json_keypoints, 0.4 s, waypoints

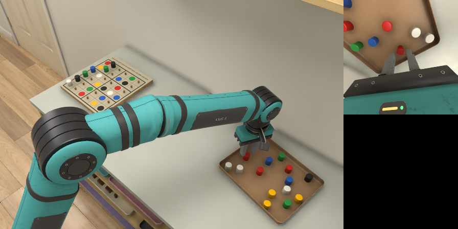R 875 39 49, 0 0 -100, -99 16 0, 30. Camera 364 -394 886, 31 61 -73, 89 -45 0
{"arm": {"points": [875.1, 38.7, 169.5, 899.5, 35.4, 49.4, 849.8, 43.3, 49.6]}}

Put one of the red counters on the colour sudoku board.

{"arm": {"points": [875.5, 38.5, 142.6, 900.1, 34.8, 22.5, 850.3, 42.8, 22.7]}}
